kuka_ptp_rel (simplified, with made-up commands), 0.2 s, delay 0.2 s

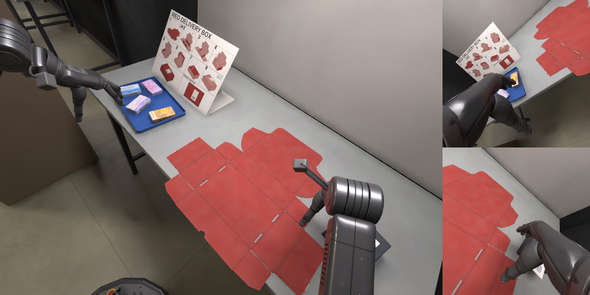R joints 73 20 -49 62 41 -81 29, 668 -179 129, -9 0 -100, 100 -1 -9, 96, tips 15 -12 123, 21 106 124, 4 106 125, -13 107 122, -28 104 102. L joints 19 77 6 121 72 -86 28, 401 403 211, -2 0 -100, -100 0 2, 96, tips 15 12 123, 21 -106 124, 4 -106 125, -13 -107 122, -28 -104 102. Torso joints 297. Base. Camera 295 -118 635, 50 38 -78, 71 -70 11

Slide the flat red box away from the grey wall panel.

R: PTP_REL {A1 -0.12, A2 -1.75, A3 -0.32, A4 -4.75, A5 -0.45, A6 3.33, A7 -1.54}
L: PTP_REL {A1 6.59, A2 -8.14, A3 -7.85, A4 -4.21, A5 -7.08, A6 -1.87, A7 0.09}
